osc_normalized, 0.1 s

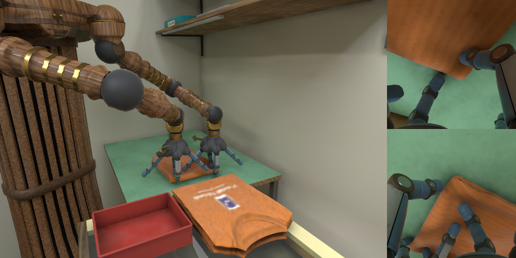R 385 277 864, -5 4 -100, -65 76 6, 39, tips 0 -30 179, 145 0 158, 0 29 179, -144 0 160. L 491 447 842, -4 3 -100, -65 76 5, 41, tips 0 30 178, 145 0 159, 0 -30 179, -146 0 158. Base. Camera 970 -569 1377, -48 83 -28, 87 49 -3

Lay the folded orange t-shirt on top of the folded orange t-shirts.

[-0.001, 0.001, -0.018, 0.000, 0.000, 0.000, 0.59, 0.000, 0.000, 0.000, 0.000, 0.000, 0.000, 0.000, 0.000, 0.000, 0.000, 0.000, 0.000, 0.000, 0.000, 0.000, 0.003, 0.006, 0.003, 0.54, 0.000, 0.000, 0.000, 0.000, 0.000, 0.000, 0.000, 0.000, 0.000, 0.000, 0.000, 0.000, 0.000, 0.000, 0.000]
